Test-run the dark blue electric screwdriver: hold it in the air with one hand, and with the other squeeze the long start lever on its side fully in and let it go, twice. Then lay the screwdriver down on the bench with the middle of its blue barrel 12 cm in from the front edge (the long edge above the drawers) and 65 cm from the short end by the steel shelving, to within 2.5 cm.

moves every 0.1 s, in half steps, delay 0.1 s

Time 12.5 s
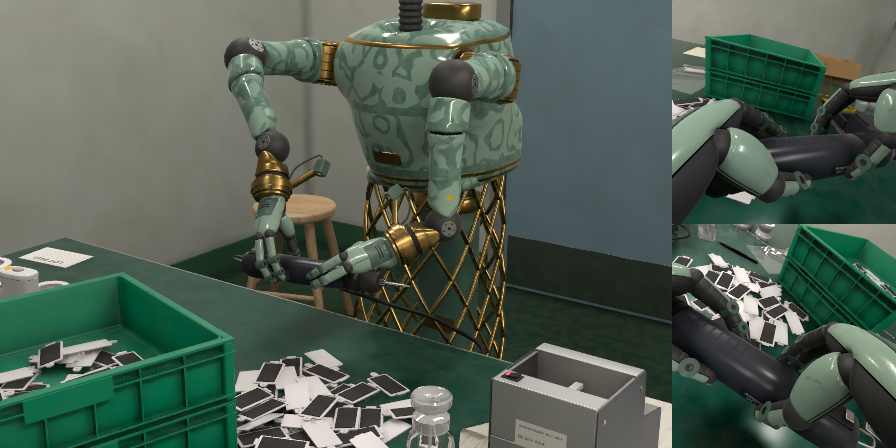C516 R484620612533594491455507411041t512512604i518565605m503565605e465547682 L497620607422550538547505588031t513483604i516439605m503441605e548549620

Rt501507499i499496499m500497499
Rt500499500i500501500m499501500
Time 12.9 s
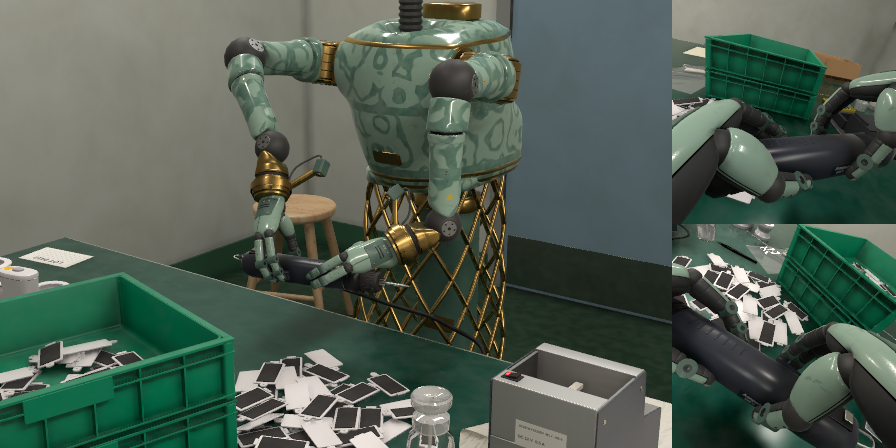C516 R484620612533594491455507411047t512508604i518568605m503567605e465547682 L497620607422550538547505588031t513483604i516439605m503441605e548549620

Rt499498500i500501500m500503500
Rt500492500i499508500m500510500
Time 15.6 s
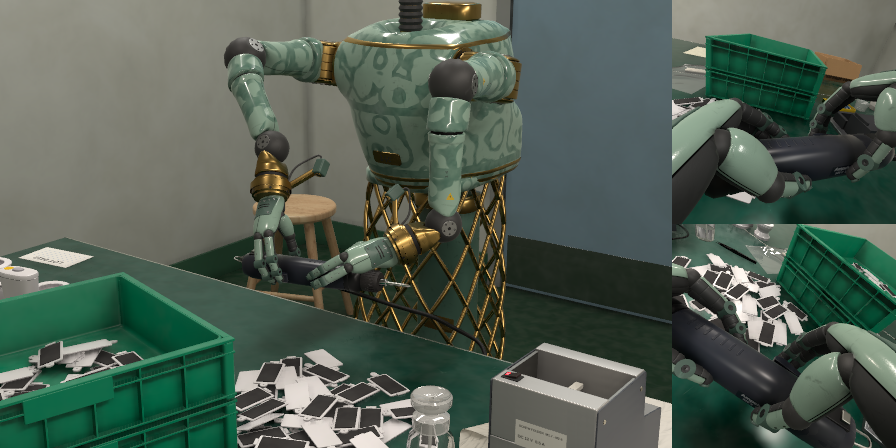C516 R484620612533594491455507411050t512508605i518571605m503570606e465547682 L497620607422550538546505588031t512483604i516439605m502441605e548549620

Rt500492500i500507500m500509500
Rt500491499i499509499m500510499
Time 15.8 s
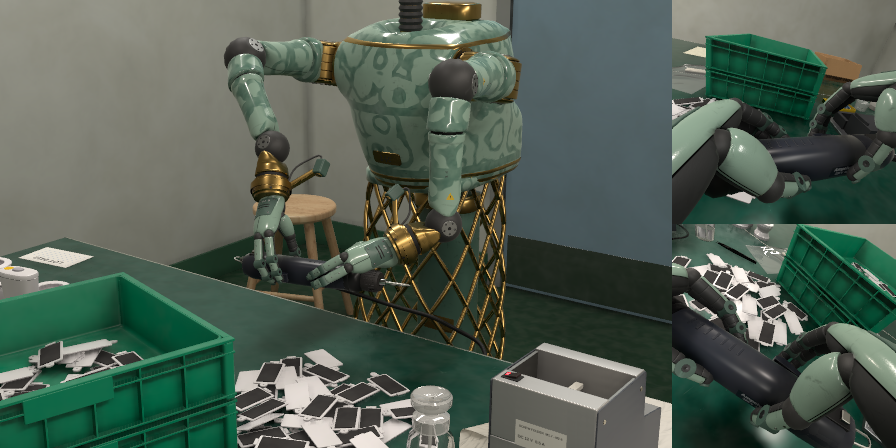C516 R484620612533594490455507411052t512507605i518573606m503571606e465547682 L497620607422550538546505588031t511483604i516439605m502441605e548549620

Ri499508500m500506500
Rt501498500i500501500m500501500
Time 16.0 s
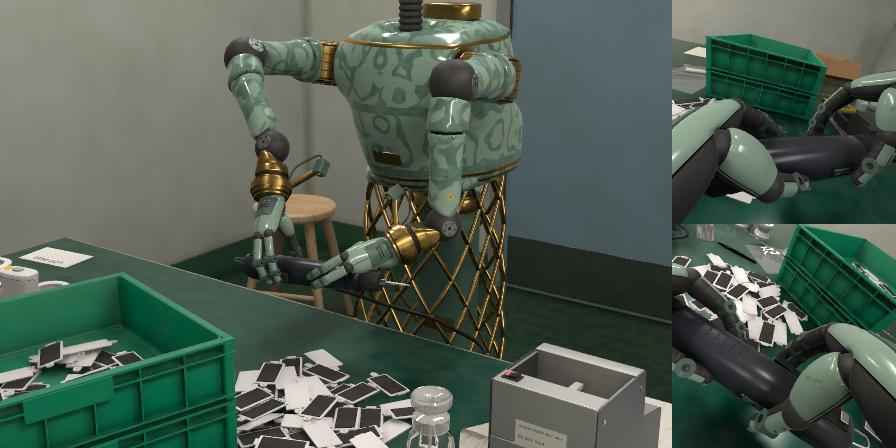C516 R484620612533594491455507411065t512502604i518579605m503578605e465547682 L497620607422550538546505588031t511483604i516439605m502441605e548549620

Ri500497500m500498500
R498492509
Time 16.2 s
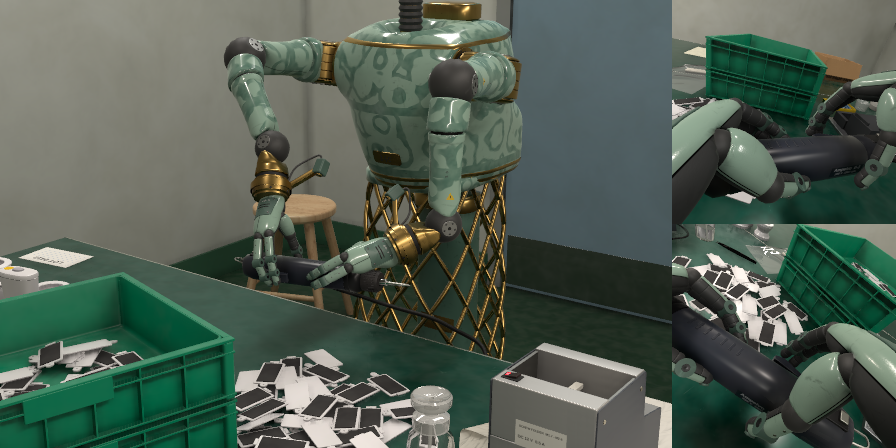C516 R484620612533594491455507411067t512500604i518580605m503579605e465547682 L497620607422550538546505588031t511483604i516439605m502441605e548549620

R494480511t500501500
R485464516
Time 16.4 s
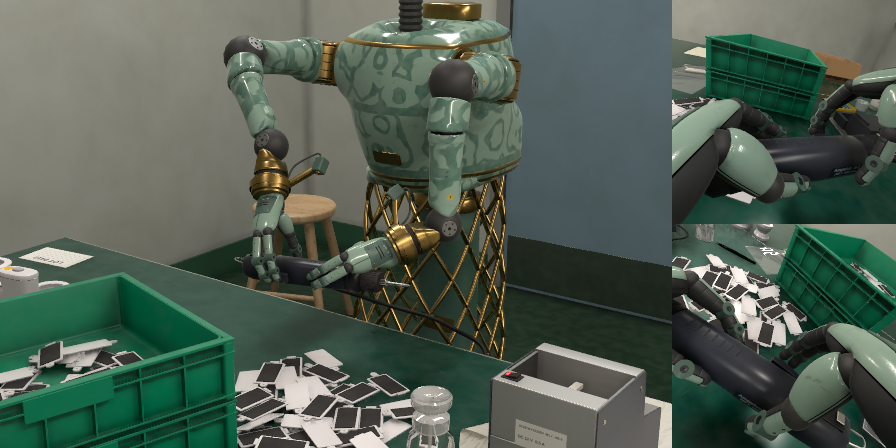C516 R483618612533594491455507411064t513501605i518577605m503578605e465546682 L497620607422550538546505588031t511483604i516439605m502441605e548549620

R475450523 L499498504
R464450541 L489504514500496503500
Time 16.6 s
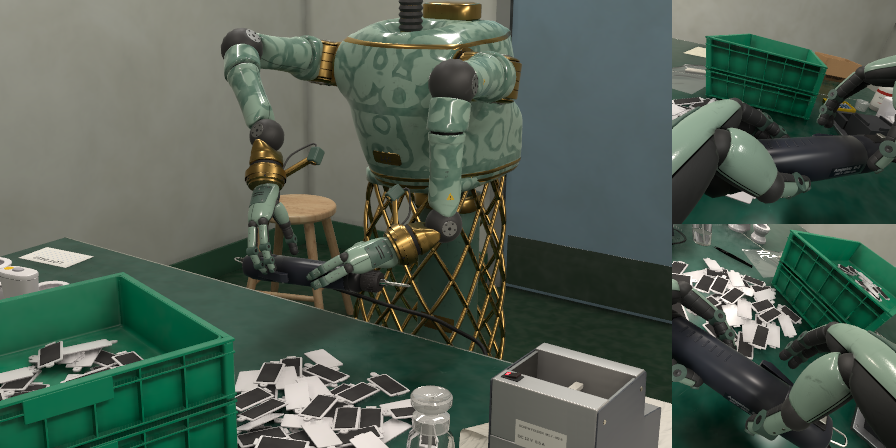C516 R481614613533594491455507411063t513501605i518577605m503577605e463543684 L497620607422550538546505588031t511483604i516439605m502441605e548549620

R452462559 L476514525500492503500
R447472570 L461526538498490503500
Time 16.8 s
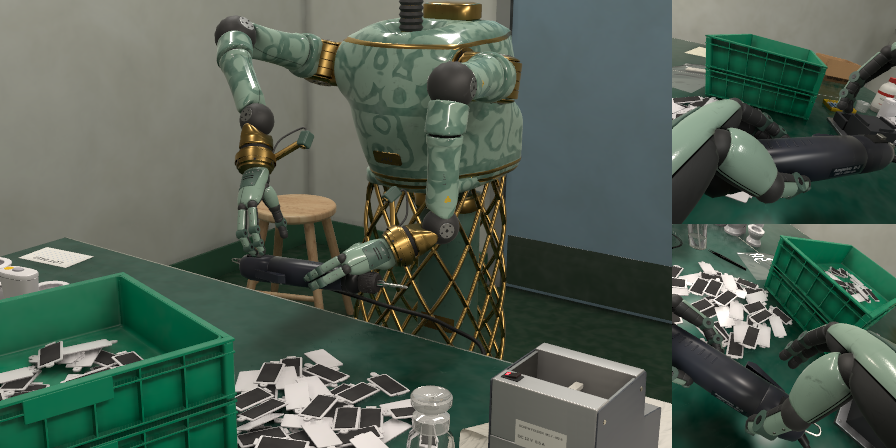C516 R476608618533594490455507411063t513501604i518577605m503577605e460538688 L495621608421549536544506589031t511483604i516439605m502441605e547550620

R445478576 L447536550496486505500
R445480576 L444542553498484506500
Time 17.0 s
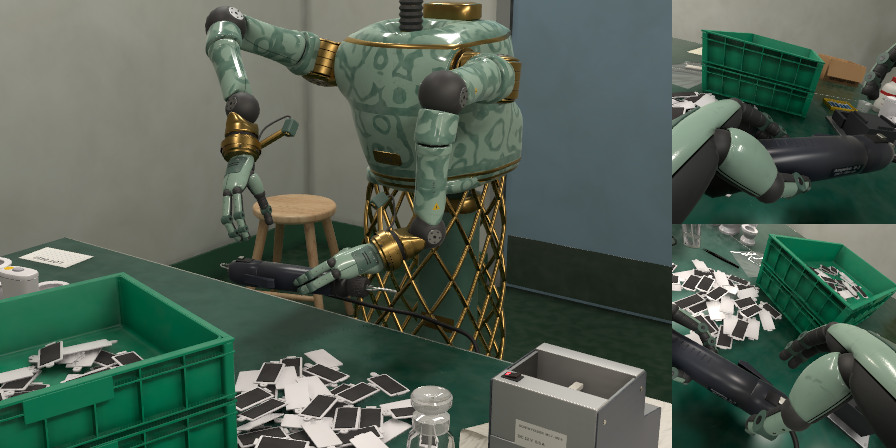C516 R470605625533594490455506411063t513501604i518577605m503577605e455535696 L490625612419549532540507591031t511483604i516439605m502441605e544553621

R448482571 L451546548498486506500t507464486
R460486555 L466546535498490506500
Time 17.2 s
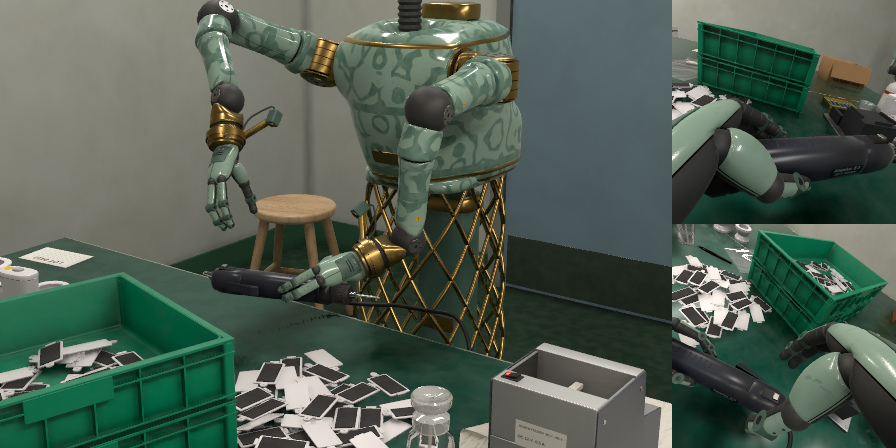C516 R463603633533594490455506411064t513501604i518577605m503577605e451532704 L483630618416547527535509593031t511483604i516439605m502441605e540560624

R477492537503502500500 L485546519499494504500
R491496521 L498542506
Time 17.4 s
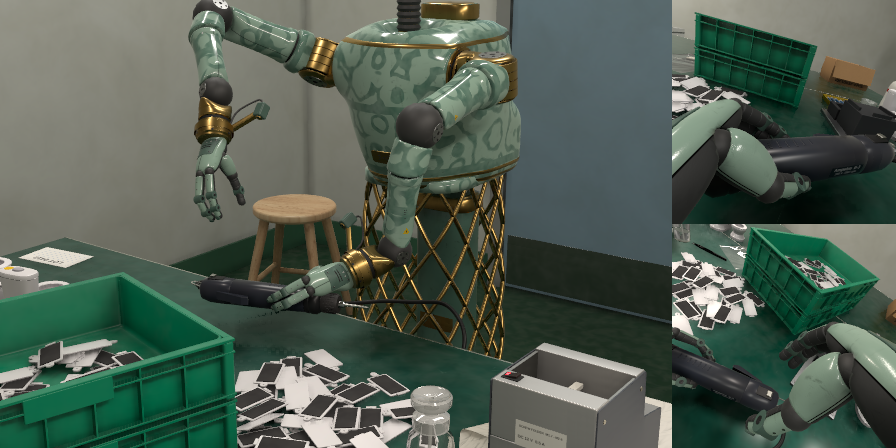C516 R458601639534594490455507411064t513501604i518577605m503577605e448531711 L480636621414546523531510594031t511483604i516439605m502441605e537567627

R502498507502500501500 L503532502
L504520501
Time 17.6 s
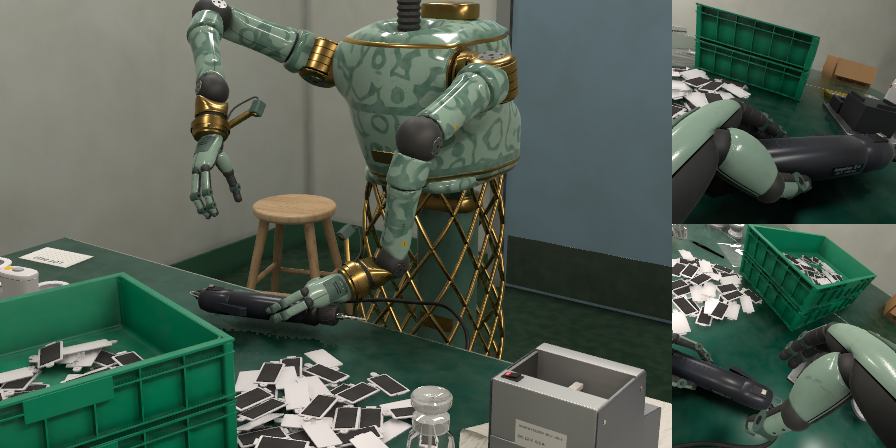C516 R457601640534594490454507411064t513501604i518577605m503577605e448531714 L479640621414546523531510595031t511483604i516439605m502441605e537572629

L503510500
hold
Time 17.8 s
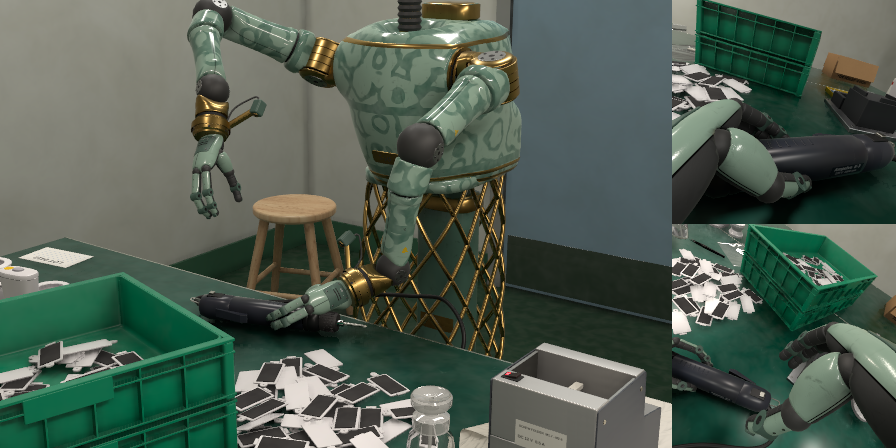C516 R457601640534594491455507411064t513501604i518577605m503577605e448531714 L480643621414546523531510595031t512483604i516439605m502441605e537575630

L503498502
hold
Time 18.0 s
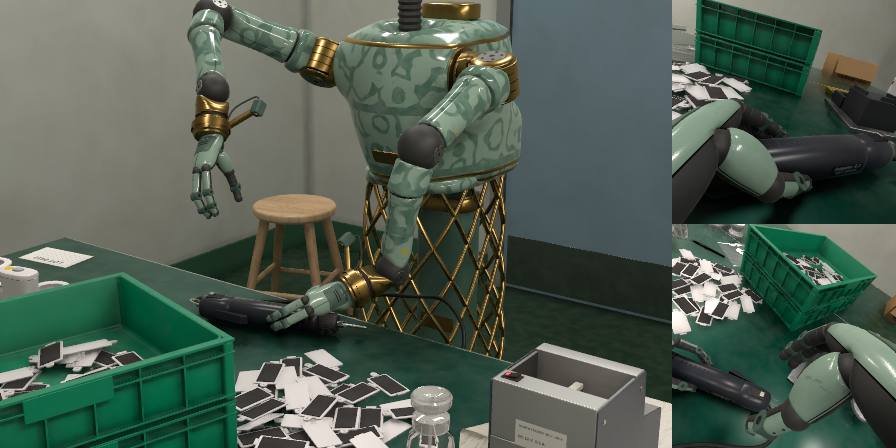C516 R457601640533594491455507411064t513501604i518577605m503577605e448531714 L479643621414546523531510595031t512483604i516439605m502441605e537576630

hold
L503500502500500500500t505467488i501522493m501511496
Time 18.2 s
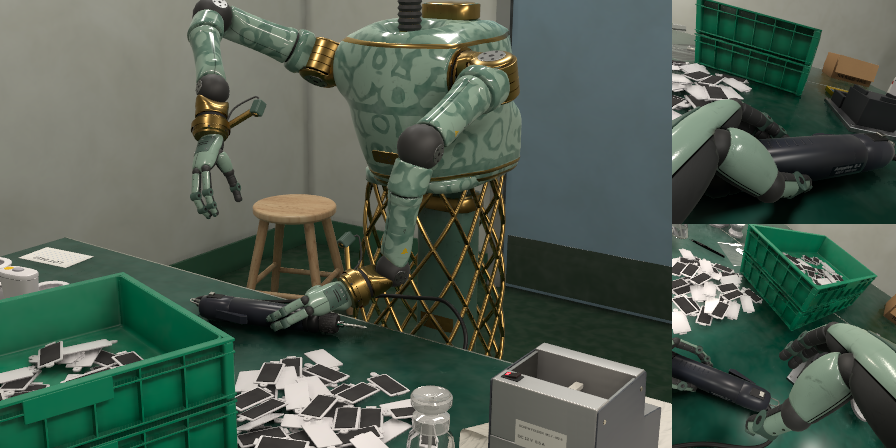C516 R457601640534594491455507411064t513501604i518577605m503577605e448531714 L479643621414546523531510595031t512483604i516439605m502441605e537576630

Lt502484497i501510498m501505499
Lt500501500i499500500m500499500
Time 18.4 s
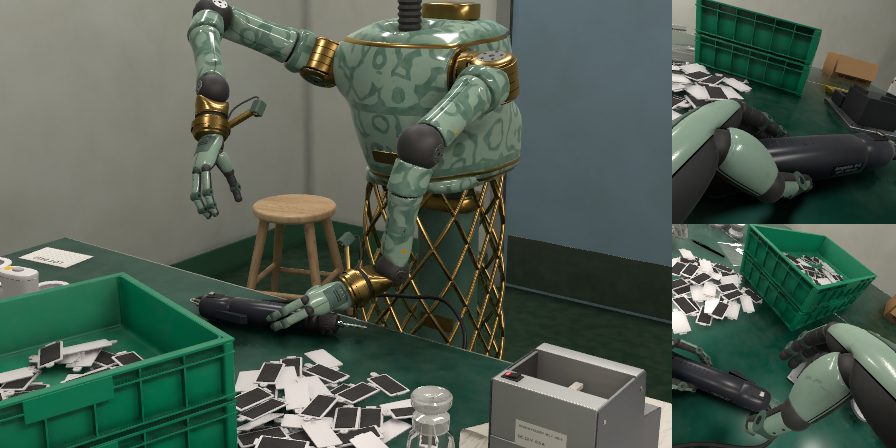C516 R457601640534594491455508411064t513501604i518577605m503577605e448531714 L479643621414546523531510595031t512483604i517439606m503441605e537576630

Lt500502500i499498500m500498500
Lt500502500i499497500m500497500
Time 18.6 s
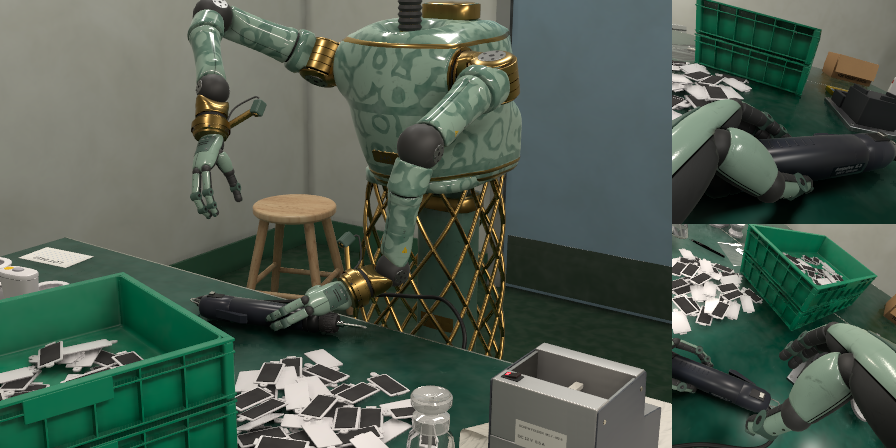C516 R457601640533594491455507411064t513501604i518577605m503577605e448531714 L480643621414546523531510595034t512485605i517438606m503440606e537576630

L503500500t500503500i499496500m500496500
Lt500509499i500491499m500491499
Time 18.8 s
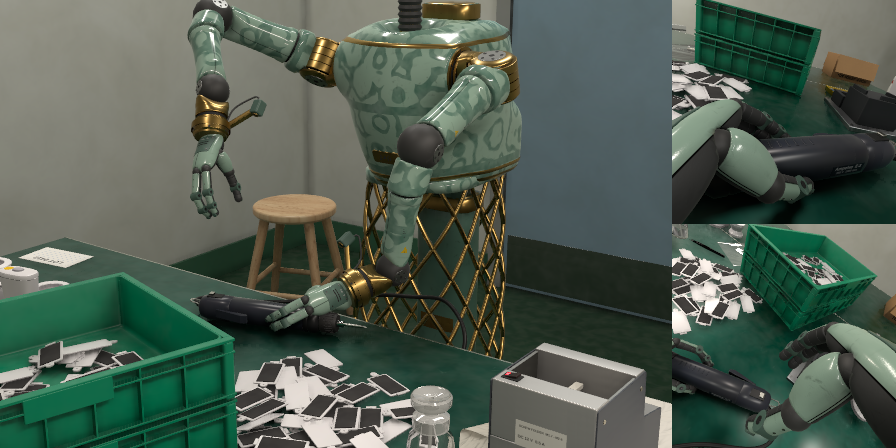C516 R457601640533594491455507411064t513501604i518577605m503577605e448532714 L479643621414546523531510595036t512486605i516436606m503439606e537576630

Lt501512500i501487500m500487500
Lt501509500i501492500
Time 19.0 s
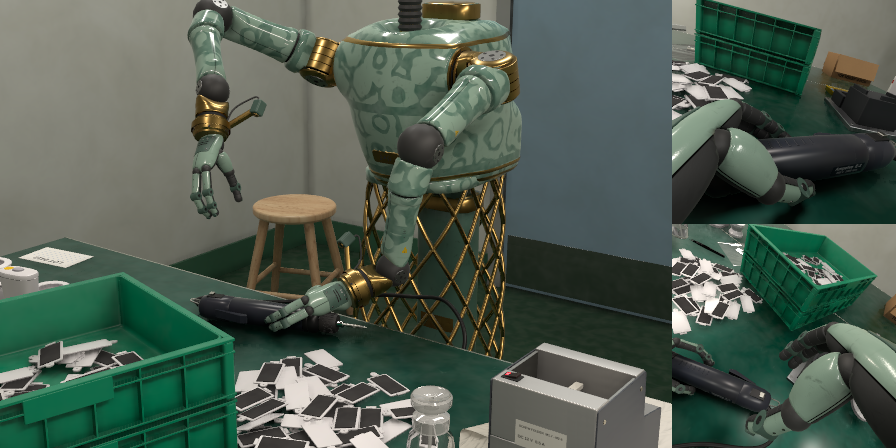C516 R457601640534594491455507411064t513501604i518577605m503577605e448532713 L480643621414546523531510595045t512490604i516431605m503434605e537576630

Lt501504500i501496500m501494500
hold
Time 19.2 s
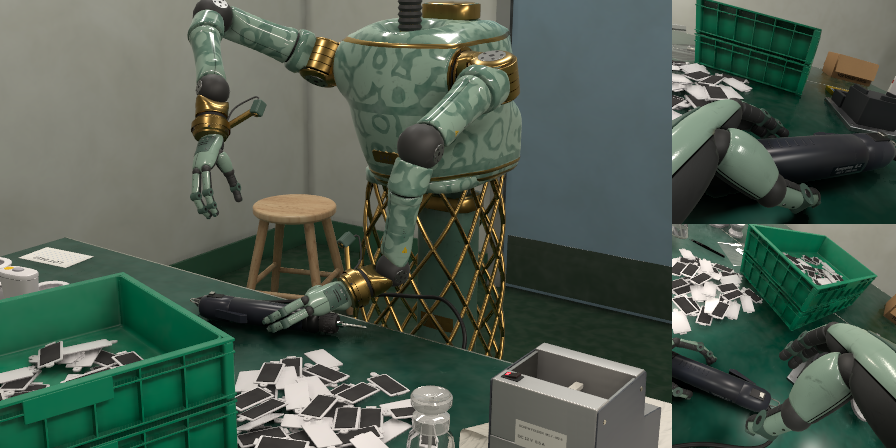C516 R457601640534594491455507411064t513501604i518577605m503577605e448532713 L480643621414546523531510595058t513497605i517425606m503426606e537576630

L504494501i501500500
L504484501
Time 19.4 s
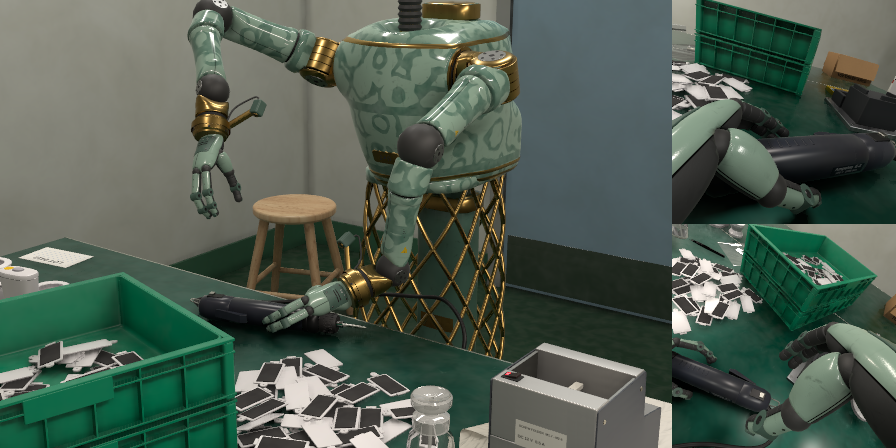C516 R457601640534594491455507411064t513501604i518577605m503577605e448532713 L480643621415547523531510595059t513496604i517425605m503426605e537576630

L507468500
L511454498
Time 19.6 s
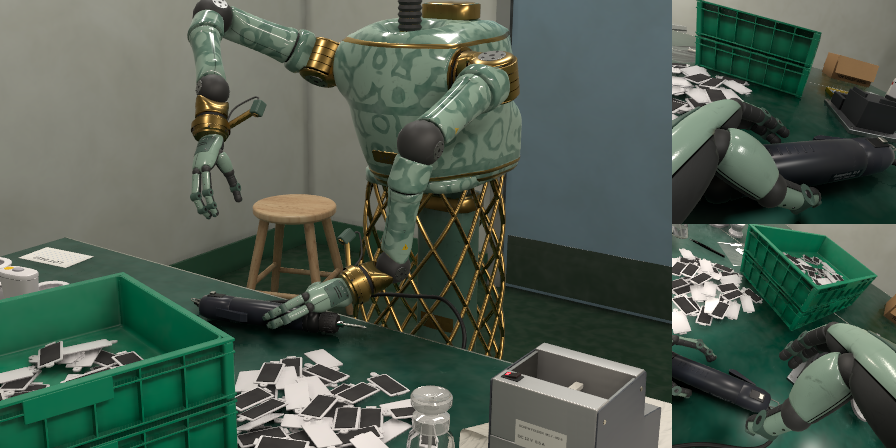C516 R457601640534594491455508411064t513501604i518577605m503577605e448532713 L480641621414546523531510595058t513496604i518425606m504426605e537574630

L521442496e501442483
L532434494e507436480
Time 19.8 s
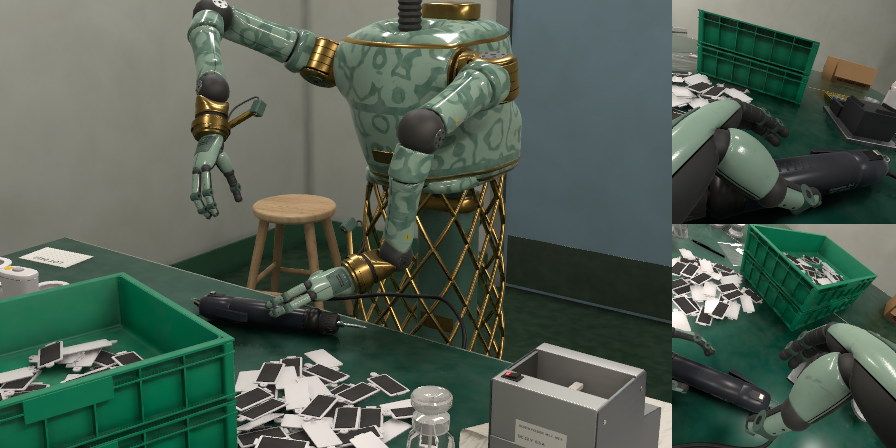C516 R457601640534594491455508411064t513501604i518577605m503577605e448532713 L481635621414546523531510595058t513496604i518425606m504426605e537569628

L539434492e515438481
L543438490
